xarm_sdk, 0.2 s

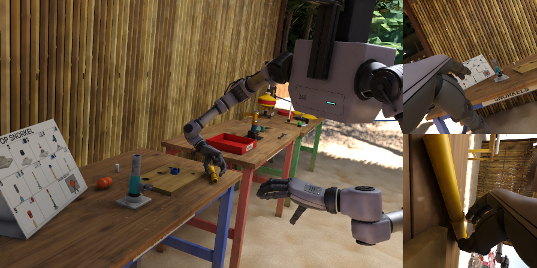R 117 -475 37, 36 70 -62, -88 47 1, 40, tips 15 19 125, 23 74 125, 5 74 125, -11 40 66, -27 37 60. L 389 182 202, 17 -64 -75, -52 59 -62, 96, tips 15 12 123, 26 -105 124, 5 -106 125, -16 -106 122, -40 -102 103. Base. Camera 1113 832 587, -55 -80 -22, -83 54 11
right.set_servo_cartesian([116.9, -474.7, 37.0, 179.3, 51.8, -118.6])
right.set_gripper_position(356)
right.move_thumb(15.2, 19.1, 124.6)
right.move_index(22.9, 74.3, 125.3)
right.move_middle(5.0, 74.4, 125.4)
right.move_ring(-11.3, 40.2, 66.0)
right.move_little(-27.0, 37.5, 59.6)
left.set_servo_cartesian([389.3, 182.4, 202.2, -140.2, -13.3, -149.5])
left.set_gripper_position(850)
left.move_thumb(15.0, 12.0, 123.1)
left.move_index(25.9, -105.4, 124.4)
left.move_middle(5.0, -106.2, 125.3)
left.move_ring(-16.1, -106.4, 121.7)
left.move_little(-39.7, -102.0, 103.2)
base.move(0.0, 0.0, 0.0)

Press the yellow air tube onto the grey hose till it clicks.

right.set_servo_cartesian([121.2, -467.3, 25.4, 179.4, 51.7, -118.5])
right.set_gripper_position(357)
right.move_thumb(15.2, 18.9, 124.7)
right.move_index(22.9, 74.5, 125.2)
right.move_middle(5.0, 74.1, 125.6)
right.move_ring(-11.3, 39.8, 66.0)
right.move_little(-27.0, 37.5, 59.7)
left.set_servo_cartesian([389.5, 182.0, 202.3, -140.1, -13.3, -149.5])
base.move(0.0, -0.1, 0.0)
